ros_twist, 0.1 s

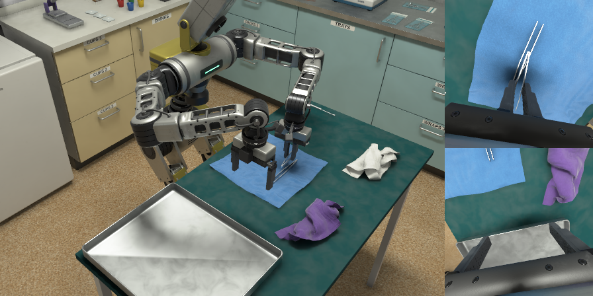R 494 -271 182, 0 0 -100, 100 -2 0, 110. L 449 18 54, 0 0 -100, -99 -15 0, 15. Base. Camera 1016 -1039 1003, -50 61 -62, 77 64 1

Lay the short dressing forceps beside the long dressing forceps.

right_twist: {linear: {x: 0.000, y: 0.000, z: 0.000}, angular: {x: 0.00, y: 0.00, z: 0.00}}
right_gripper: {position: 0.110}
left_twist: {linear: {x: -0.026, y: -0.071, z: -0.019}, angular: {x: 0.00, y: 0.00, z: -0.55}}
left_gripper: {position: 0.009}
cmd_vel: {linear: {x: 0.000, y: 0.000}, angular: {z: 0.00}}
